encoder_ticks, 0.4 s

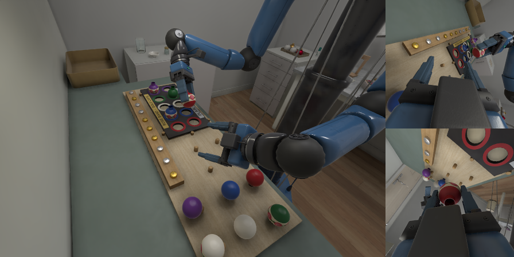R joints 31 6 104 50 -110 48, 469 -267 173, 27 67 -69, -79 -25 -55, 53. L joints -12 20 76 59 -80 -34, 560 -75 171, 5 -87 -49, -71 -38 60, 75. Torso joints 808. Base. Camera 836 130 511, -53 -53 -66, -74 67 7
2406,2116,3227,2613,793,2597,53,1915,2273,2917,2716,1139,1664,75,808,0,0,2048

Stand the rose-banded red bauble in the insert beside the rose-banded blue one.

2354,2135,3243,2419,794,2573,47,1908,2349,2886,2516,1101,1728,76,808,0,0,2048
